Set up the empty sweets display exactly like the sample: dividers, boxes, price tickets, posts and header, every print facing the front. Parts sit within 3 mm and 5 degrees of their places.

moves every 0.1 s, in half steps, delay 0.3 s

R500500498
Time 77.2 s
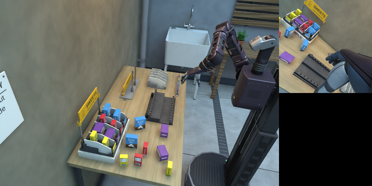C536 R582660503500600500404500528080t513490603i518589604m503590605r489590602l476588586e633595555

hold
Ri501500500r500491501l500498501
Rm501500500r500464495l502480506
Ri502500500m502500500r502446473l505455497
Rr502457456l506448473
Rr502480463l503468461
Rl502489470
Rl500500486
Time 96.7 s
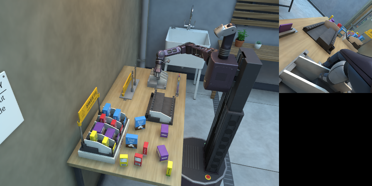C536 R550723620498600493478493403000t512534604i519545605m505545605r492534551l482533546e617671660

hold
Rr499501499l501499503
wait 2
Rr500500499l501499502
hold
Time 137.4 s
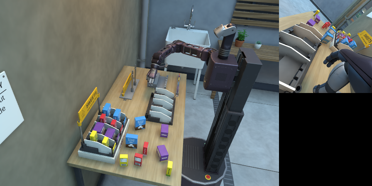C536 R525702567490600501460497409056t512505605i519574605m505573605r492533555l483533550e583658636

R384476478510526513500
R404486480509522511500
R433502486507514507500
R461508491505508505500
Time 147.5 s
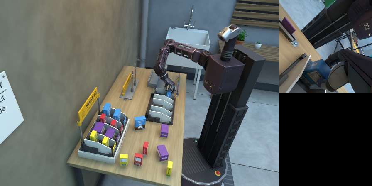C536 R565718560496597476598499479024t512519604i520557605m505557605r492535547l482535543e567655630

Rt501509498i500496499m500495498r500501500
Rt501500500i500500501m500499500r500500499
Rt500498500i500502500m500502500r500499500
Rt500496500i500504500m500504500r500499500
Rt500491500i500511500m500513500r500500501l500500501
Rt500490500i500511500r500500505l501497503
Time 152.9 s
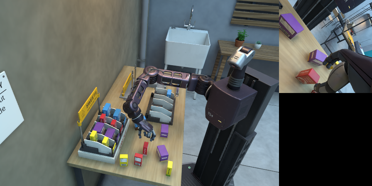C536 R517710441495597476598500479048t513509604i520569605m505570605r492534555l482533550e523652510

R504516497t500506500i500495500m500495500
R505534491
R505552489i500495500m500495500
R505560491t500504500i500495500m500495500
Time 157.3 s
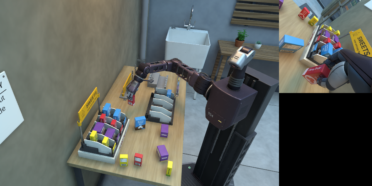C536 R493696520481597514439499421019t513522604i520553605m505553605r491535547l482535543e571664566

R473498577500558500500
R479506560500546500500
R485514542502534500500
R491516523502520500500
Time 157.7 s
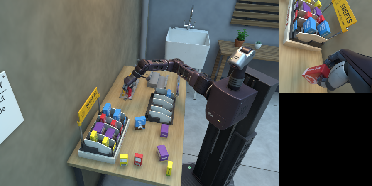C536 R488695538489597520411499454019t513522604i520553605m505554605r491535547l482535543e573664567

hold
hold
hold
hold
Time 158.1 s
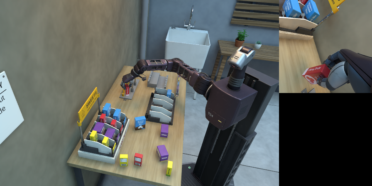C536 R486698544493597522405500470019t513522604i520553605m505554605r491535547l482535543e573664567

hold
R500500496
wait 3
B500503497
B501511488
B502523474
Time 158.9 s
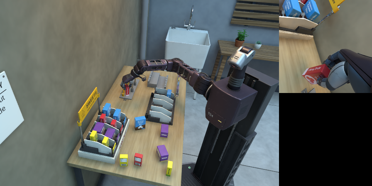C536 R486698544492597522405500470019t513522604i520553605m505554605r491535547l482535543e573664567

B503536460
B504547449
R503496494 B506555440
B507561433
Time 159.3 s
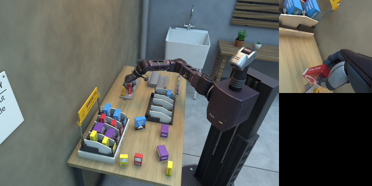C536 R495699547494597523403500476019t513522604i520553605m505554605r491535547l482535543e583664563

B508564428
B508565427
B508563430
B507559435
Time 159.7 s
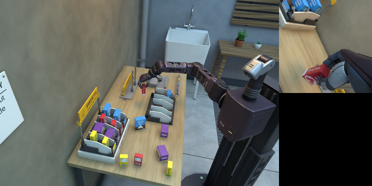C536 R523698549498597524400500495019t513522604i520553605m505553605r491535547l482535543e613664548

B506552443
B505543452
B503532464
B502521476
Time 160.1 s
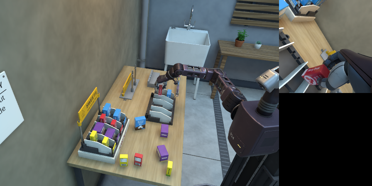C536 R551698545503597524401499515019t513522604i520553605m505553605r491535547l482535543e638664528

hold
hold
hold
hold
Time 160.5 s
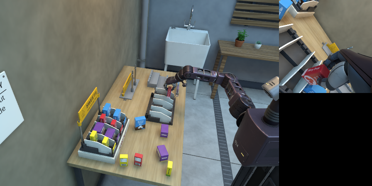C536 R561698542505597523403499522019t513522604i520553605m505553605r491535547l482535543e647664518

hold
hold
hold
hold
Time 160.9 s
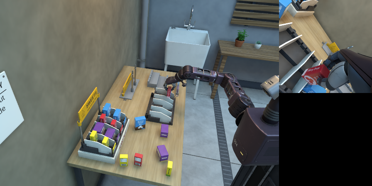C536 R561698543505597523402500522019t513522604i520553605m505553605r491535547l482535543e647664519

R498520498500502500500
R497544496
R497566496500502502500
R498578498
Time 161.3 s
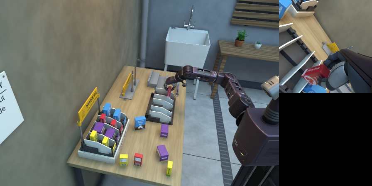C536 R561699543505597523403500522019t513522604i520553605m505553605r491535547l482535543e647664519

R500578498
R500570496e492504501
R500550496e490510501
R498532498
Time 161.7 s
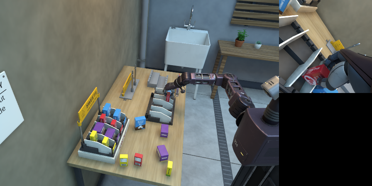C536 R560714543504597523403499523019t513522604i520553605m505553605r491535547l482535543e647664519

R498514498
R500504498
hold
R500502498
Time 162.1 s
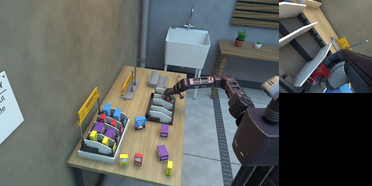C536 R560722543504597523403499523018t513522604i520553605m505553605r491535547l482535543e646665519

hold
Rt501509498i499496499m500496499
Rt501500500i500500501m500499500
Rt500498500i500502500m500502500
Rt500496500i500504500m500504500
Rt500491500i500511500m500512500r500500501l500500501
Rt500491500i500511500r500499503l501497503
Rt500495500i500507500r500499506l500499504
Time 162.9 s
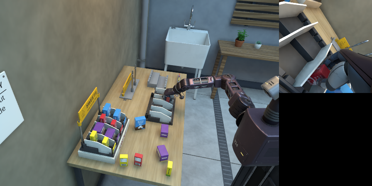C536 R560722543504597523403499523023t513519604i520556605m505556605r491535547l482535543e646665519

Rt500499500m501502500l501498503
Rt500501500l500500504
Rr500500502
R498498498r500500502
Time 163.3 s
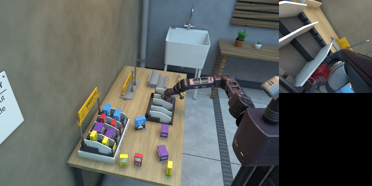C536 R560722543504597523403499523041t512512604i520566605m505566606r491534552l482533546e646665519

R498496498l501500501
R500484498r500500502l501500501
R500466498
R498446496
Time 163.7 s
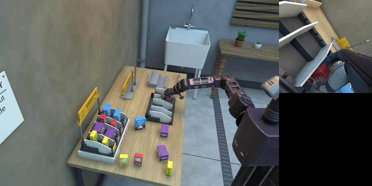C536 R560722543504597523403499523040t512513604i520566605m506566606r491534554l482533549e646665519

R495430491500498498500
R480434465500486498500
R458456427500470500500
R438480394500456500500
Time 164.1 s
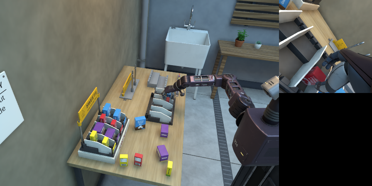C536 R560712542504597523403499523040t512513604i520566605m506566606r491534556l482533550e647664519

R432498379500450500500
R430506375498450500500
R432506377498450500500
R432506377500450500500
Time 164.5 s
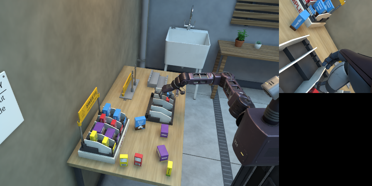C536 R549707524498597524400499496040t512513604i520566605m506566606r491534556l482533550e639661520

R430506377500448500500
R430506377500448500500
R432506377498450500500
R432506377498450500500
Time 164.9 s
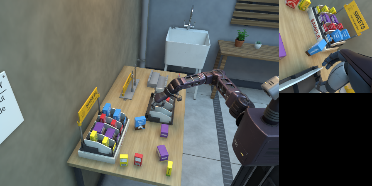C536 R535708500491597522408500462040t512513604i520566605m506566606r491534556l482533550e623657520

R432506379500450500500
R432506381500450502500e392474445
R432506379500450502500e395474437
R432502379500450502500
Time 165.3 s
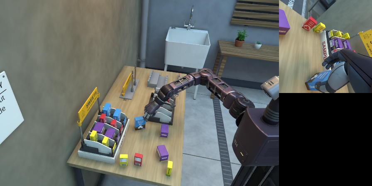C536 R520710475485597517427500432040t512513604i520566605m506566606r491534556l482533550e601655513

R432506377500450500500
R432506379500450502500
R432506381500450502500
R435506383500450502500
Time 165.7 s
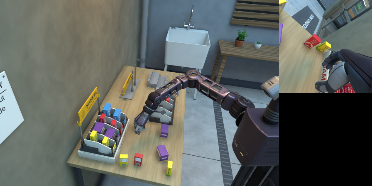C536 R505711450480597510455500411040t512513604i520566605m506566606r491534556l482533550e579653499

R439506390500454502500
R452512412500464502500
R471522442502476502500
R485522472502488502500
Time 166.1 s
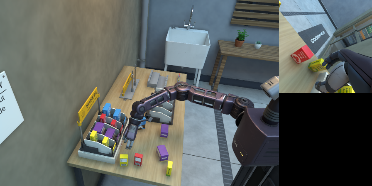C536 R492713427478597502488499401040t512513604i520566605m506566606r491534556l482533550e562661474

R495512491
hold
hold
hold
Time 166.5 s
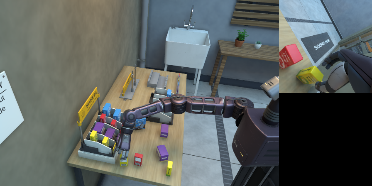C536 R487716419477597500500500400040t512513604i520566605m506566606r491534556l482533550e558665459

hold
hold
R504498498
hold
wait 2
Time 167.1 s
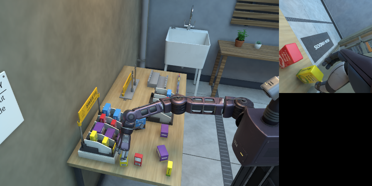C536 R487716419477597500500500400040t512513604i520566605m506566606r491534556l482533550e558665460

R504516498t500505500i500495500m500494500
R506534499500500502500
R506542499t500505500i500495500m500494500e504518500
R504534498t500504500i500494500m500494500
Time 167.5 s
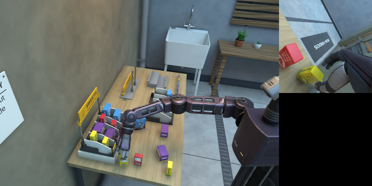C536 R487716419477597500500500400040t512513604i520565605m506566606r491534556l482533550e558665460

R504520498t500504500i500494500m500494500
Rt500504500i500494500m500494500
Rt500504500i500494500m500494500
Rt500499500i500494500m500499500
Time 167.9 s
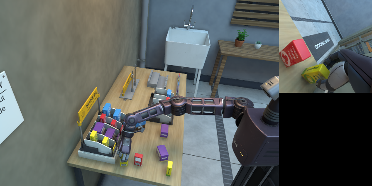C536 R488724419476597500500500400026t513519605i520558606m506558606r491534556l482533550e558669460

Rt500505499i499498499m500497498
Rt501513497i499496498m499495497r500500498l500500499
Rt502520494i499494497m499492496l500500498
Rt502520494i499492497r500500497
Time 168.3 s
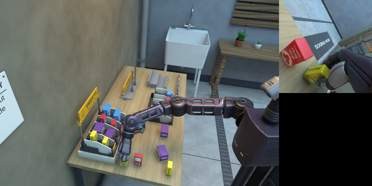C536 R488724419476597500500500400022t512519605i520553606m506554606r491534556l482533550e558669460

Ri499491497m500491496l501500498
Rr500500498l501500498
Rm500491497r500500498
R502486498r500500498l500500498
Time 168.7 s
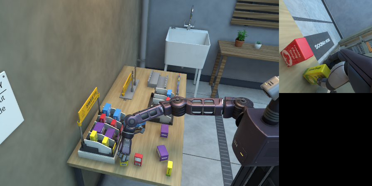C536 R488725419476597500500500400019t513522604i520554605m505553605r491534553l482533548e558669460

R504464500500502502500
R510442513500514502500r500500498l500500498
R524428533500530500500
R536432553500546500500e536432605
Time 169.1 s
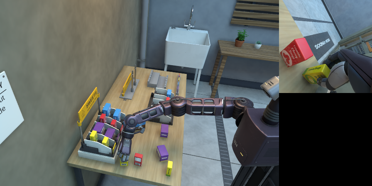C536 R488723419476597500500500400019t513522604i521553605m506553605r492534551l482533546e558667462

R545448562500556500500m499490496r500501498l500501499e546426600
R549464564500560500500e552430587
R551472565498562498500e556432573
R548474566496562498500
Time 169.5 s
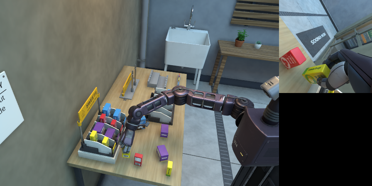C536 R493710427476597506476500403019t513522604i521553605m506553606r492534549l482533544e565654481

R548472568498564498500
R548472568500564500500
R546472568500564500500
R544474568500564500500
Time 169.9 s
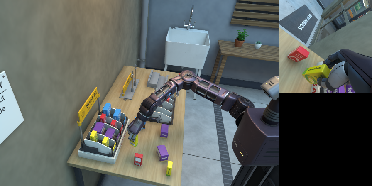C536 R502705442480597515438499422018t513522604i521553605m505553605r492535548l482534544e576642494

R544474570500564498500
R542476566500560498500e540512535
R541482563500558498500e537514531
R532492550500548500500e524512519
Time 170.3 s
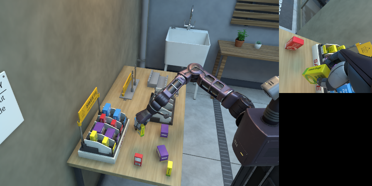C536 R512699456488597521410499456018t513522604i521553605m505553605r492535548l482534544e586639502

R522506535500534500500e515508512
R512510518500518498500e505504505
hold
R502502500
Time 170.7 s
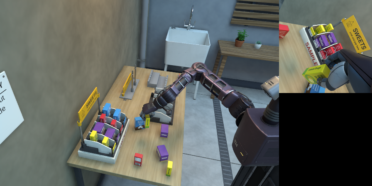C536 R520697468496597523400498491018t513522604i521553605m505553605r492535548l482534544e592641507

R502498498502500500500
hold
hold
B500500499
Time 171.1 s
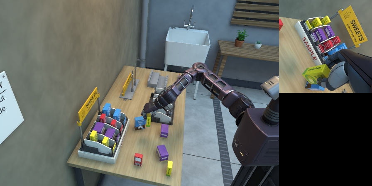C536 R520698470498597524400499496018t513522604i521553605m505553605r492535548l482534544e592642507

B497498490
B492494473
B487491455
B483489442
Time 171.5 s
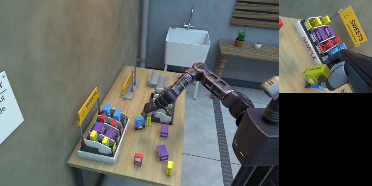C536 R521698471499597524400499497018t513522604i521553605m505553605r492535548l482534544e593641508

B482489438
B483489441
B486491451
B491494468
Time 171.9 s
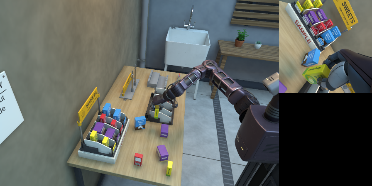C536 R540698495502597524401499513018t513522604i521553605m505553605r492535548l482534544e617642520

B496498487
hold
hold
hold
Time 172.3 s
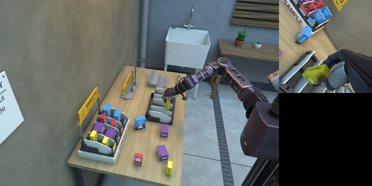C536 R555698509504597524403499523018t513522604i521553605m505553605r492535548l482534544e633641526

hold
hold
hold
hold
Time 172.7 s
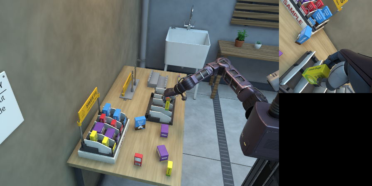C536 R554698508505597524403499522018t513522604i521553605m505553605r492535548l482534544e633642525

R494520497502496496500
R490546501503494494500
R492570501502494496500
R496580500
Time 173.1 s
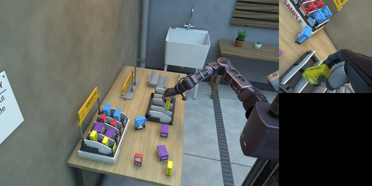C536 R554699508505597524402500522018t513522604i521553605m505553605r492535548l482534544e632642525

R500580498
R502572496
R502554496
R502536496
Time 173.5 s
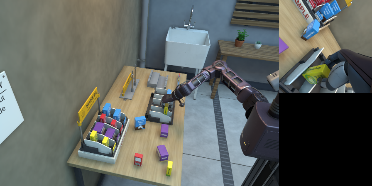C536 R552715509506597525402502519018t513522604i521553605m505553605r492535548l482534544e628648525

R502516498
hold
hold
R500500498t500509498i499495499m500495498
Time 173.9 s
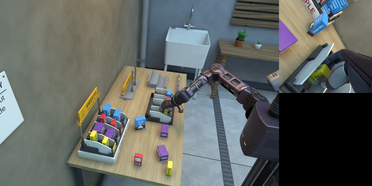C536 R552723509506597525402501519018t513522604i520553605m505553605r492535548l482534544e626652525

Rt500499500i500499500m500499500
Rt500498500i500502500m500502500
Rt500496500i500504500m500504500
Rt500491500i500512500m500513500r500500502l500500501
R500498498t500491500r500499503l500500503
Rt500496500m500508500l500499502
Rr500500505l501498503
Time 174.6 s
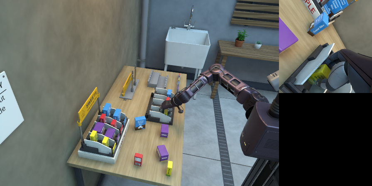C536 R553723509506597525402501519025t513518604i520556605m506556606r492535548l482534544e626652525

Ri499500500r500500504l501498503
Rm500499500
Rr500500502
R502496498
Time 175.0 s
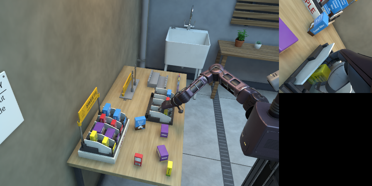C536 R552723509506597525402501519041t513512604i521566605m506566606r492534553l482533547e626652525

R502484498l500501501
R500466498
R500442498
R500422496
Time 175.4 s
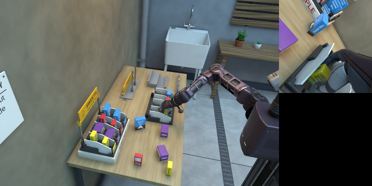C536 R553722509506597525402501519040t513513604i520565605m506565606r492534555l482532549e627651525

R500422470498500500500
R497440425496502500500
R494466386494502501500
R492492364492502501500
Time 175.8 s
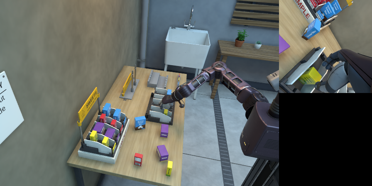C536 R553709507506597525402501519040t513513604i520565605m506565606r492534555l482533550e629647525

R493508358490502503500e415486450
R493512356488502503500e409464433
R495514354488502503500e407460418
R495512356490502503500e411460405
